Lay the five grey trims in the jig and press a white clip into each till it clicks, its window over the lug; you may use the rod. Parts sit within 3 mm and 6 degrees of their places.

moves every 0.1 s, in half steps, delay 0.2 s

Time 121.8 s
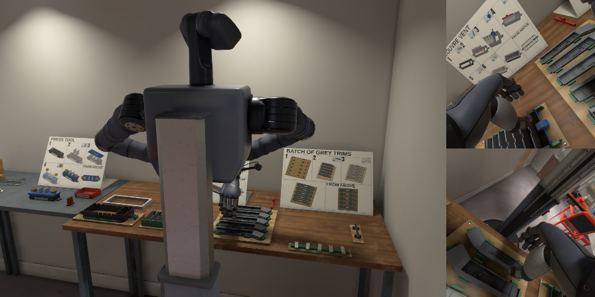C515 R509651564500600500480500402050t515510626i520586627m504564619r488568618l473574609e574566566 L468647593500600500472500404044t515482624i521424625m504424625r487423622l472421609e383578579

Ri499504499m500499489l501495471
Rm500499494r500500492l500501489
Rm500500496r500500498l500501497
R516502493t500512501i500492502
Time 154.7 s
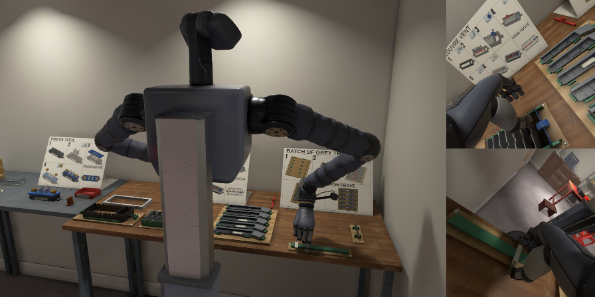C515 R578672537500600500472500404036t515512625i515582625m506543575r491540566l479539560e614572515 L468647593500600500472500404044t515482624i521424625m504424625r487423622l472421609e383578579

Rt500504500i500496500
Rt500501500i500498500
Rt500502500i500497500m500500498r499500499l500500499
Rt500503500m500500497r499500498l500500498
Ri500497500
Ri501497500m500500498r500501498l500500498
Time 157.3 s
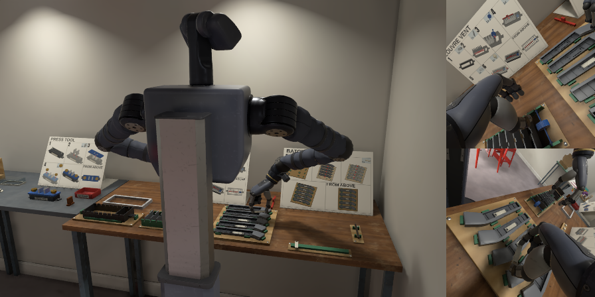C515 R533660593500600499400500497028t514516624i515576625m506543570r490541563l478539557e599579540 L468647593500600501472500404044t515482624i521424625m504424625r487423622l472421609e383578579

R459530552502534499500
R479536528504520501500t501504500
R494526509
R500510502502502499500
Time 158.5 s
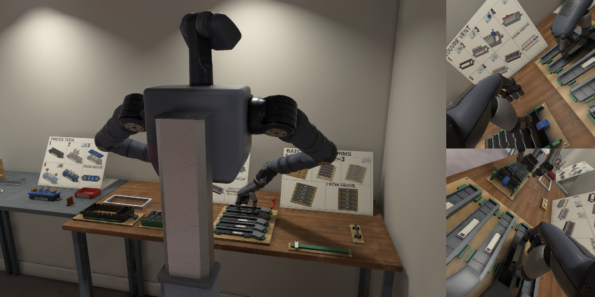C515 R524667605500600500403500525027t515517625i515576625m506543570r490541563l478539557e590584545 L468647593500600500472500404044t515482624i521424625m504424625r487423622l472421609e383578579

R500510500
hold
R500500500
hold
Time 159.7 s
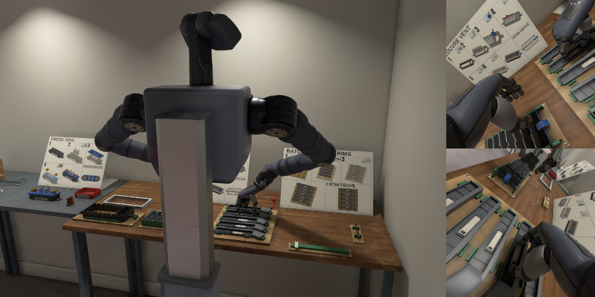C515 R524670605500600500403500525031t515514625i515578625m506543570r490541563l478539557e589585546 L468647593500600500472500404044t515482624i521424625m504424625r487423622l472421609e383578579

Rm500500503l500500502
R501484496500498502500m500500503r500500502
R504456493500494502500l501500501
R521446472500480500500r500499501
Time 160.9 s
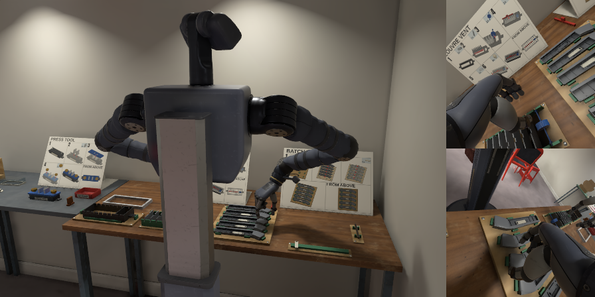C515 R546660573500600501415500447036t515511625i515581625m506543574r490540566l479539559e605576532 L468647593500600500472500404044t515482624i521424625m504424625r487423622l472421609e383578579

R567502401498428500500
R566504403498430500500
R563512406498432500500
R551524422498444500500
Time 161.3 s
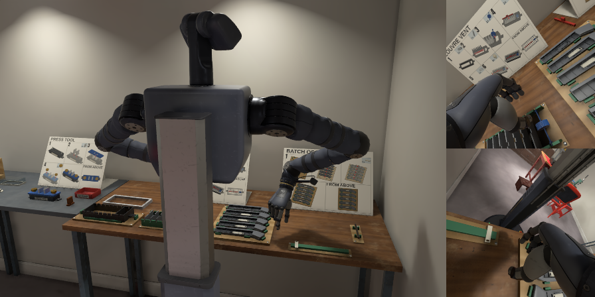C515 R560660552500600501452501412036t515511625i515581625m506543574r490540566l479539559e611571524 L468647593500600500472500404044t515482624i521424625m504424625r487423622l472421609e383578579

R532536450498466500500
R516536475498484500500
hold
hold
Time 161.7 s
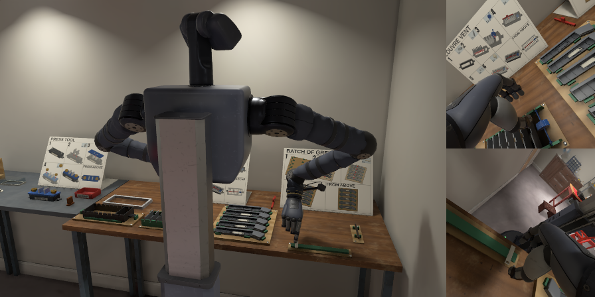C515 R567666541499600500477500403036t515511625i515581625m506543574r490540566l479539559e613571520 L468647593500600501472501404044t515482624i521424625m504424625r487423622l472421609e383578579

hold
hold
R500512498500498498500
R498522500
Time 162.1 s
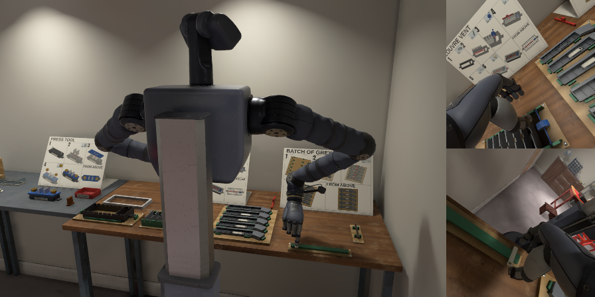C515 R568667540499600500478500402036t515511625i515581625m506543574r490540566l479539559e612572520 L468647593500600500472500404044t515482624i521424625m504424625r487423622l472421609e383578579

R498526500
R500522500
R500512498
hold
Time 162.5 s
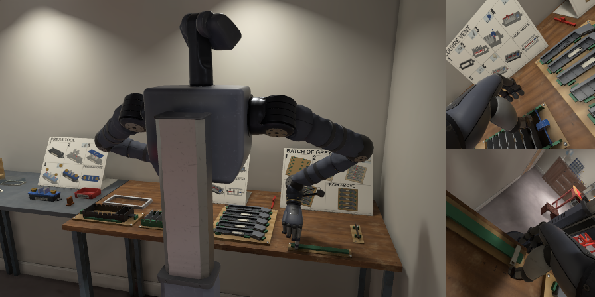C515 R568672540500600500479500402036t515511625i515581625m506543574r490540566l479539559e611575522 L468647593500600500472500404044t515482624i521424625m504424625r487423622l472421609e383578579

hold
hold
Rt500504500i500496500
Ri500495500
Rt500505500i500495500
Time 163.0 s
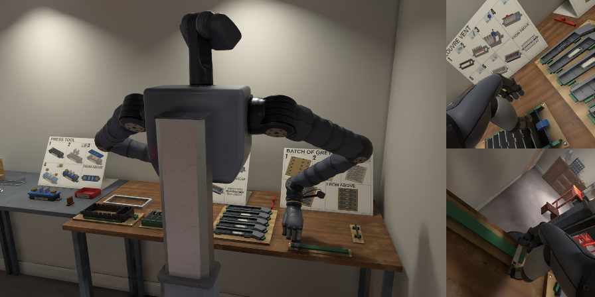C515 R568672540500600500479500402036t515511625i515581625m506543574r490540566l479539559e611575522 L468647593500600500472500404044t515482624i521424625m504424625r487423622l472421609e383578579

R500500500t500504500i500496500
Rt500502500
Ri500497500m500500499r500500498l500500499
Rt500503499i500496499m500500498l500500498
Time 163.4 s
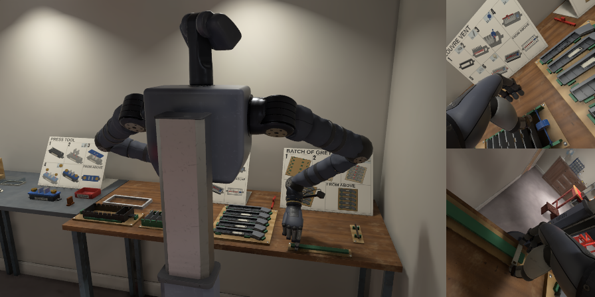C515 R568672540500600500479500402028t515516625i515576626m506543573r490540565l479539559e611575522 L468647593500600500472500404044t515482624i521424625m504424625r487423622l472421609e383578579

Rr500501498
Ri500497500m500500498r500501498
Rt500504500
Rl500500499
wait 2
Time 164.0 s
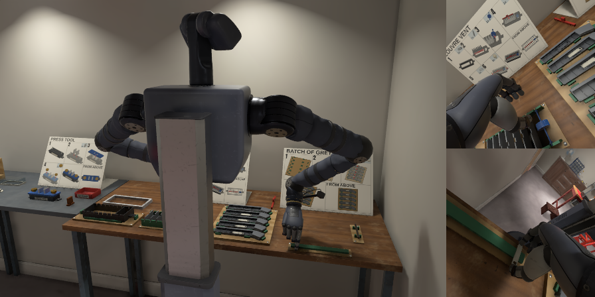C515 R568672540500600500479500402028t515516624i515576626m506543571r490541563l479539557e611575522 L468647593500600500472500404044t515482624i521424625m504424625r487423622l472421609e383578579

R500474502e508482500
R496448507500504500500e513470497
R482442533500520500500
R469454561500536500500
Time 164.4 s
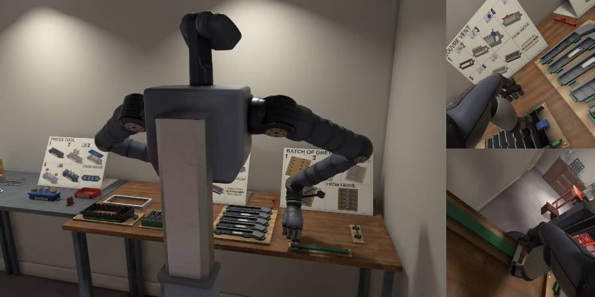C515 R568670540500600500479500402028t515516625i515576626m506543571r490541563l478540556e611574522 L468647593500600500472500404044t515482624i521424625m504424625r487423622l472421609e383578579

R455472588500550500500
R446488604500560500500
R443498610500564500500
R443500610500564500500e466520547
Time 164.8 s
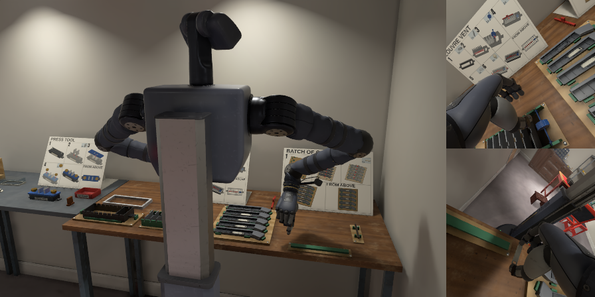C515 R560660555500600500452500412028t515517625i515576626m506543571r490541563l478540556e609573528 L468647593500600501472501404044t515482624i521424625m504424625r487423622l472421609e383578579

R443500610502564500500e466516547
R443500612502566500500e465516543
R443500612502566500500e462518540
R443500612502566500500e460516540
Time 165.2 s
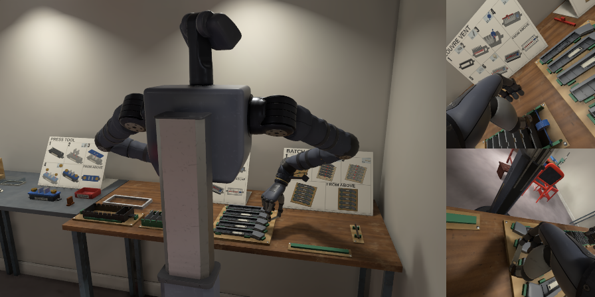C515 R548660578500600499417500444028t515517625i515576626m506543571r490541563l478540556e601577538 L468647593500600501472501404044t515482624i521424625m504424625r487423622l472421609e383578579

R445502610502566500500e457514541
R445502610502564500500
R447508603502560499500
R454516590502552499500
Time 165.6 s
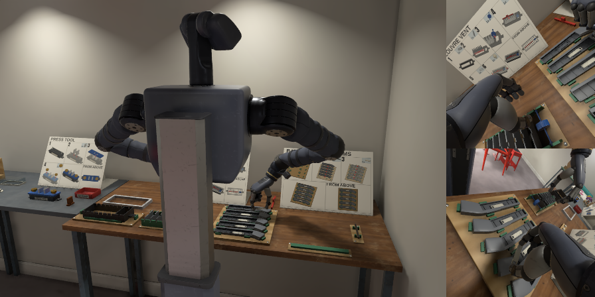C515 R535660602500600499401500490028t515517625i515576626m506543571r490541563l478540556e592580547 L468647593500600501472501404044t515482624i521424625m504424625r487423622l472421609e383578579

R469528561504536499500
R484536531504520499500
R495526511502508499500
R500510502
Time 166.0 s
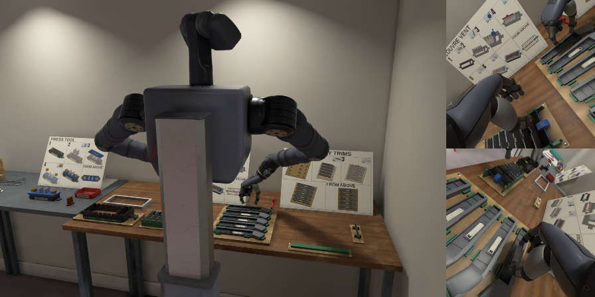C515 R527664618500600499403500522028t515517625i515576626m506543571r490541563l478540556e582584552 L468647593500600500472500404044t515482624i521424625m504424625r487423622l472421609e383578579

hold
hold
R502504500
R502508500
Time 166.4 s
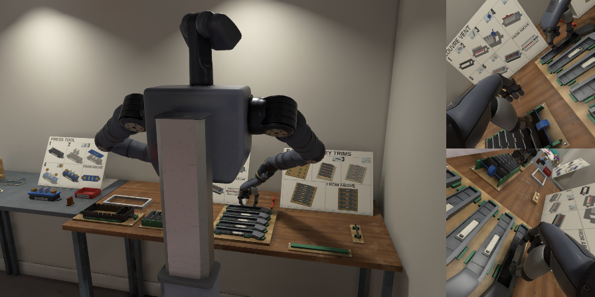C515 R526666619500600500403500524028t515517625i515576626m506543571r490541563l478540556e581585552 L468647593500600500472500404044t515482624i521424625m504424625r487423622l472421609e383578579

R502512500
R500514500
R500512500
R500508500
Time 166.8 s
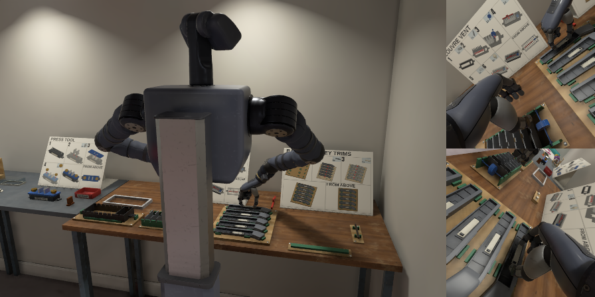C515 R527668619500600500403500524028t515517625i515576626m506543571r490541563l478540556e581585552 L468647593500600500472500404044t515482624i521424625m504424625r487423622l472421609e383578579

hold
R500502500
hold
hold
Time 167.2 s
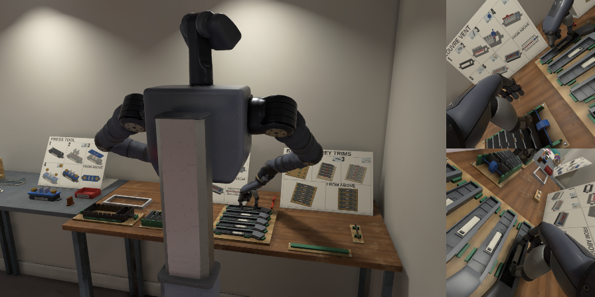C515 R527670619500600500403500524028t515516625i515576626m506543571r490541563l478540556e579587552 L468647593500600500472500404044t515482624i521424625m504424625r487423622l472421609e383578579

Rt500502500
Rt500501500i500499500
Rt500499500i500501500
Rt500498500i500503500
Rt500497500i500504500
Rt500495500i500505500
Ri500504500m500500502r500500502l500500501
Rt500499500l500500502
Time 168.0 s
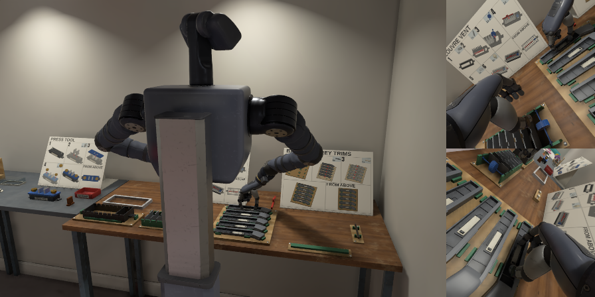C515 R527670619500600500403500524032t515514625i515579626m506543571r490541563l478540556e579587552 L468647593500600500472500404044t515482624i521424625m504424625r487423622l472421609e383578579

R500498500m500500503r500500502
R500488500r500500502
R500478500l501500501
R500478502e512482503
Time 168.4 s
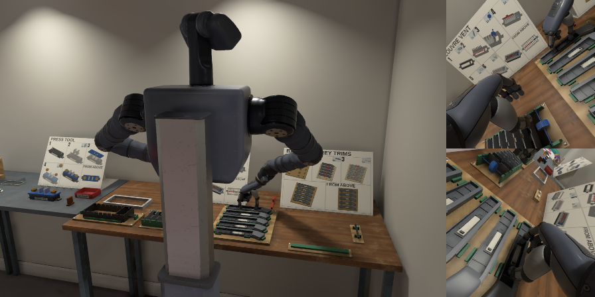C515 R527669619500600500403500524035t515512625i515582626m506543574r490541565l478539558e580586552 L468647593500600500472500404044t515482624i521424625m504424625r487423622l472421609e383578579

R499482504
R501488504
hold
hold
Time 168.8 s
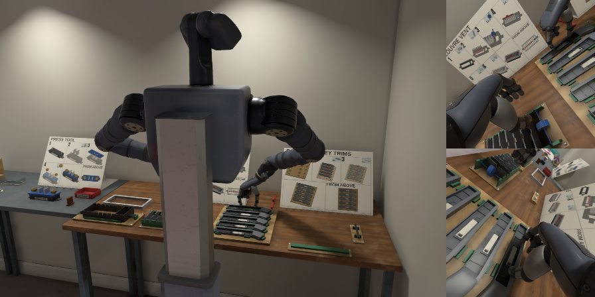C515 R527666620500600500403500524035t515512625i515582626m506543574r490541566l479539559e581584553 L468647593500600501472501404044t515482624i521424625m504424625r487423622l472421609e383578579

hold
Rt505502500i501503500m500500501
Rt531518498i502518498m499499515r500498506l500500501
Rt551541486i506539489m498528545r498508534l500499514
Rt548562468i507548479m497581544r493551553l492520540
Rt518569456i508537479m499602514r492595531l481562538
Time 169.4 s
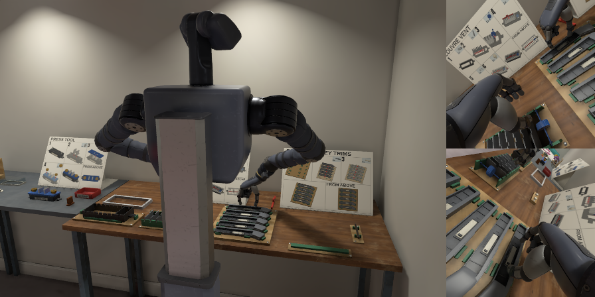C515 R527665620500600500403500524032t534521625i516593625m506542584r490539570l479539560e581584553 L468647593500600500472500404044t515482624i521424625m504424625r487423622l472421609e383578579

Rt491555462i507520485m500577486r493589501l480581510
Rt485530479i504509492r499551482l486560488
Rt492509494i501501500m501507494l497519490
Rt497493506i494479517m500479513r502495503l499503497
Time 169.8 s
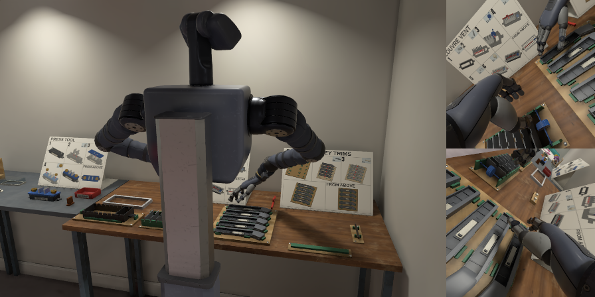C515 R527665620500600500403500524029t565597578i525638602m504644611r482632609l460608598e581584553 L468647593500600500472500404044t515482624i521424625m504424625r487423622l472421609e383578579

Rt493479513i491445528m499432515r503455516l503480512
Rt482465512i492421521m501404482r506413497l511445508
Rt470457501i497432506m502424454r506415460l518426479
Rt472464493m503466453r504451447l515445461
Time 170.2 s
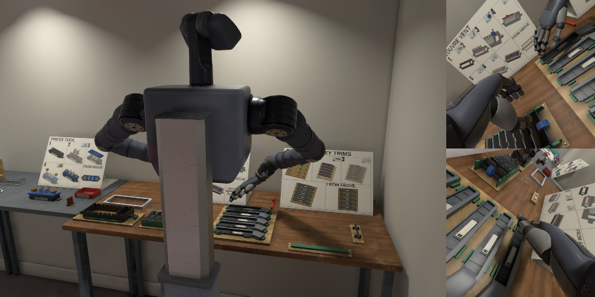C515 R527665620500600500403500524010t557594583i520618619m504619623r484624613l459613594e581584553 L468647593500600500472500404044t515482624i521424625m504424625r487423622l472421609e383578579

Rt480476492l509480464
Rt491489496i500496499l503497486
Rl501500494
R498508500t498498499i500498500l501500496
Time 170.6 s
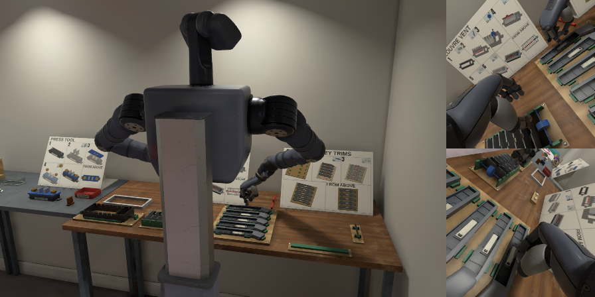C515 R527665620500600500403500524000t525549582i517551625m506544575r490540569l477539566e581584553 L468647593500600500472500404044t515482624i521424625m504424625r487423622l472421609e383578579

R498522500500502500500
R498530500
R500528500
R500522500
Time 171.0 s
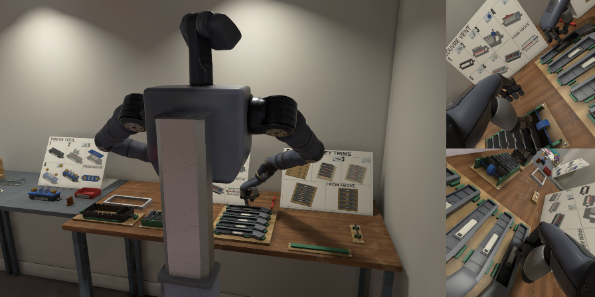C515 R527668620500600500403500525000t521544580i517547624m506544574r490540567l478539560e579586553 L468647593500600500472500404044t515482624i521424625m504424625r487423622l472421609e383578579

R502524499500500500500
R505528497i500502501
hold
R509516496i499507502
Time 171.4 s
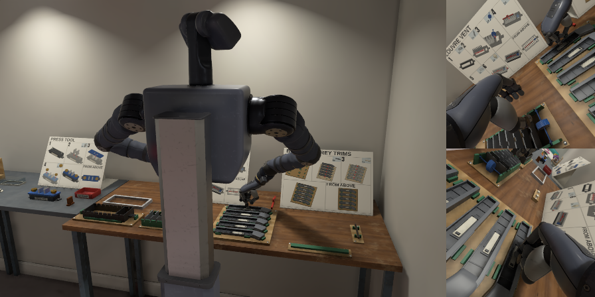C515 R526670620499600500403499525000t521544580i518544623m506544574r490540567l478539560e577587553 L467647592500600501472501404044t515482624i521424625m504424625r487423622l472421609e383578579

R509500496i499506502
R509486496i498508503
R505476497i499506502
R495474485i500501500e526480496
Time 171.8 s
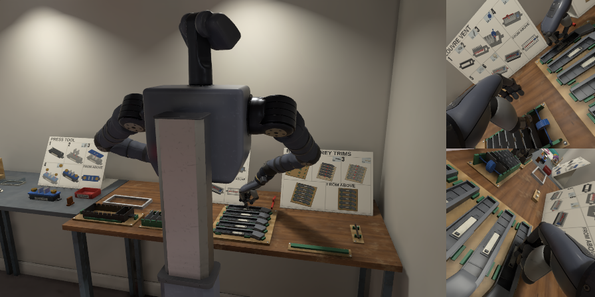C515 R526670620500600500403500525000t521544580i518546624m506544574r490540567l478539560e578587553 L467647593500600500472501404044t515482624i521424625m504424625r487423622l472421609e383578579

R489484458i500498499e539482484
R486494439i500497499e543488473
R486502431i501496499e540494470
R488508446
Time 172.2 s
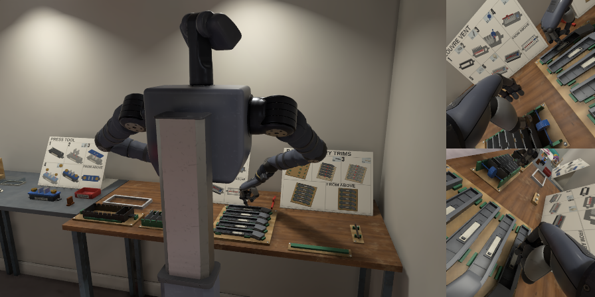C515 R526666616500600500403500525000t521544580i517550625m506544574r490540567l478539560e584583551 L468647593500600500472500404044t515482624i521424625m504424625r487423622l472421609e383578579

R494520474i500499500
R497526495i499501501
R498524501
R500522500
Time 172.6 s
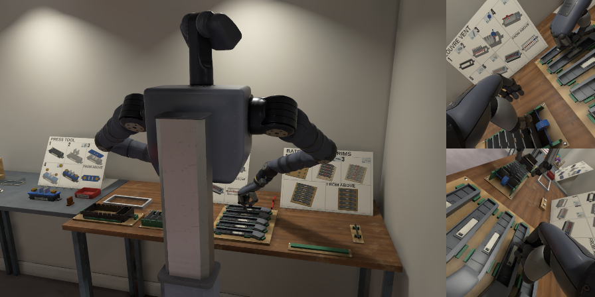C515 R523669605500600500403500525000t521544580i518547624m506544574r490540567l478539560e589584546 L468647593500600501472501404044t515482624i521424625m504424625r487423622l472421609e383578579

R503524497
R505526497i500503501
Ri499506502
R507516496
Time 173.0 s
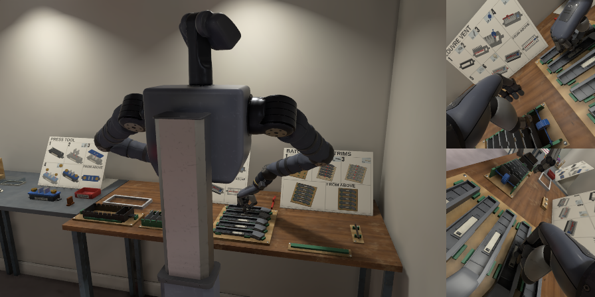C515 R522670606499600501403499525000t521544580i518543623m506544574r490540567l478539560e587586547 L468647592500600501472501404044t515482624i521424625m504424625r487423622l472421609e383578579

R507500496i498508503
R505486497i498508503
R502476499i499506502
R497474485i500501500e519478498
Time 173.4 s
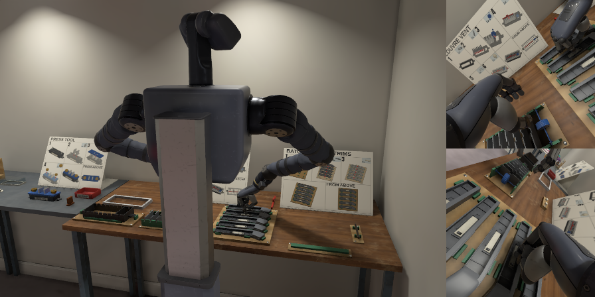C515 R523670606500600500403500525000t521544580i517547624m506544574r490540567l478539560e589585546 L468647593500600500472500404044t515482624i521424625m504424625r487423622l472421609e383578579

R489484458i500498499
R483494441
R481502434i500498499
R485510449i500498499
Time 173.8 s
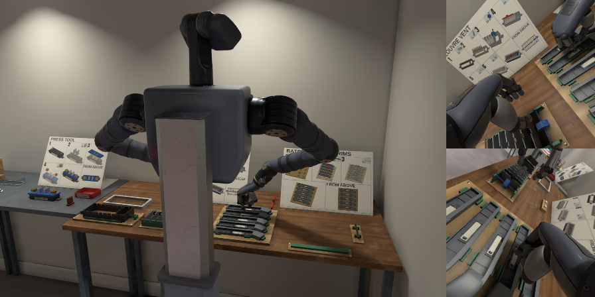C515 R522666602500600500403500525000t521544580i517549625m506544574r490540567l478539560e592582545 L468647593500600500472500404044t515482624i521424625m504424625r487423622l472421609e383578579

R493520476i500498500
R497524493
R500524500i500499500
R500522500i500501500
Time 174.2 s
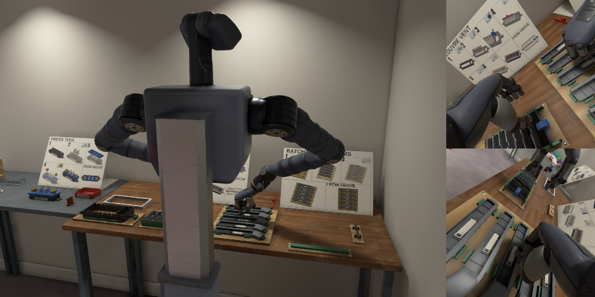C515 R519668592500600500403500525000t521544580i517547624m506544574r490540567l478539560e595582542 L468647593500600501472501404044t515482624i521424625m504424625r487423622l472421609e383578579

R504524499
R507526497i499506502e493506503
hold
R509514496i498508503
